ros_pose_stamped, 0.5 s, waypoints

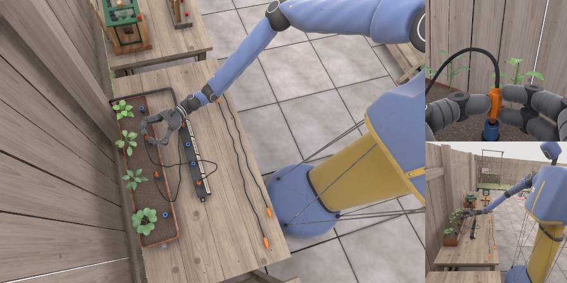R 869 -491 168, 94 34 -1, 34 -94 6, 9, tips 0 -17 157, 15 14 159, -15 14 160. Base. Camera 813 -18 1170, -19 -33 -93, -92 39 5
pose: {position: {x: 0.8690, y: -0.4909, z: 0.1681}, orientation: {x: -0.695, y: -0.141, z: -0.698, w: 0.101}}
gripper: {position: 0.0089}
thumb: {thumb_x: 0.0000, thumb_y: -0.0174, thumb_z: 0.1571}
index: {index_x: 0.0152, index_y: 0.0144, index_z: 0.1595}
middle: {middle_x: -0.0152, middle_y: 0.0135, middle_z: 0.1600}
base: {forward: 0.0000, left: 0.0000, turn_left: 0.000}

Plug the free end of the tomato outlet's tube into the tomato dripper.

pose: {position: {x: 0.8707, y: -0.4914, z: 0.1650}, orientation: {x: -0.694, y: -0.141, z: -0.699, w: 0.101}}
gripper: {position: 0.0000}
thumb: {thumb_x: 0.0000, thumb_y: 0.0033, thumb_z: 0.1442}
index: {index_x: 0.0152, index_y: -0.0046, index_z: 0.1486}
middle: {middle_x: -0.0152, middle_y: -0.0053, middle_z: 0.1478}
base: {forward: 0.0001, left: -0.0001, turn_left: 0.000}
